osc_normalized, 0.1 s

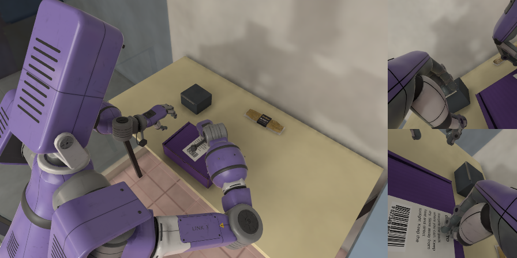R 534 0 93, 18 1 -98, 39 92 8, 0, tips 10 48 122, 24 46 124, 1 56 127, -12 51 122. L 464 147 141, 53 2 -85, -85 -4 -53, 45, tips 15 -17 125, 21 -77 125, 4 -77 125, -12 -77 122. Base. Camera 102 -414 893, 42 47 -77, 73 -68 -2

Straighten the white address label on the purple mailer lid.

[-0.077, -0.008, 0.012, 0.000, 0.000, 0.000, 1.00, 0.000, 0.000, 0.000, 0.000, 0.000, 0.000, 0.000, 0.000, 0.000, 0.000, 0.000, 0.000, 0.009, 0.120, 0.023, -0.002, 0.022, 0.010, 0.06, 0.000, 0.000, 0.000, 0.000, 0.000, 0.000, 0.000, 0.000, 0.000, 0.000, 0.000, 0.000, 0.000, 0.000, 0.000]
